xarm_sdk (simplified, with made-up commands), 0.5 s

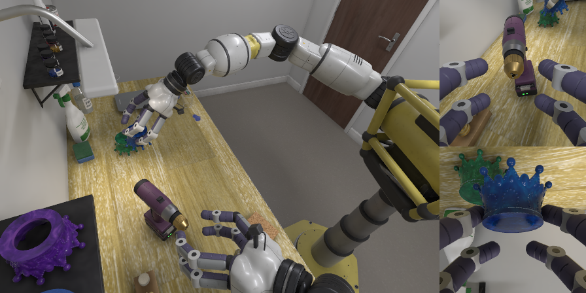R 1115 -261 161, 68 18 -71, -24 97 2, 77, tips 29 -51 234, 29 52 235, -29 33 231, -29 -33 231. L 871 200 195, 72 -59 -37, -69 -68 -26, 72, tips 29 49 234, 29 -49 234, -29 -48 235, -29 48 234. Camera 894 458 814, -14 -68 -72, -99 10 10
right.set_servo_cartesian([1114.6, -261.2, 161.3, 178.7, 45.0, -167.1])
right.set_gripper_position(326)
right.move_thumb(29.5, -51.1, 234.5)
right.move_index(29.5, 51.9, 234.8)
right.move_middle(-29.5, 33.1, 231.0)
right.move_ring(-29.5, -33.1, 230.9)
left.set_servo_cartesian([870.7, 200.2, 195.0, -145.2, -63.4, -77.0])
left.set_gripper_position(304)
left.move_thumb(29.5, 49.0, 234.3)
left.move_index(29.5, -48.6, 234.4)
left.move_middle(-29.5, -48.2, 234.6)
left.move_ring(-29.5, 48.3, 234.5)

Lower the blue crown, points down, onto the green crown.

right.set_servo_cartesian([1181.3, -309.5, 148.1, 179.8, 45.8, -168.4])
right.set_gripper_position(264)
right.move_thumb(29.5, -38.2, 232.2)
right.move_index(29.5, 31.9, 231.2)
right.move_middle(-29.5, 32.4, 231.1)
right.move_ring(-29.5, -32.3, 231.1)
left.set_servo_cartesian([870.7, 200.0, 194.8, -145.2, -63.4, -77.1])
left.set_gripper_position(306)
left.move_thumb(29.5, 49.3, 234.3)
left.move_index(29.5, -48.8, 234.1)
left.move_middle(-29.5, -48.7, 234.7)
left.move_ring(-29.5, 49.0, 234.2)
